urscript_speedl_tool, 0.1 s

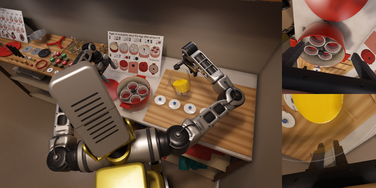R 222 751 662, 24 96 14, -50 0 86, 22. L -284 765 719, 35 93 -11, 31 0 95, 110. Base. Camera 964, -9 81 58, 99 12 0

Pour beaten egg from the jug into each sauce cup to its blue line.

speedl(in_tool([0.043, 0.234, -0.048, -0.14, -0.16, -0.40]), a=5) # right
rq_move(254) # right
speedl(in_tool([0.000, 0.000, 0.000, 0.00, 0.00, 0.00]), a=5) # left
rq_move(0) # left
set_base([0.000, 0.000, 0.00])
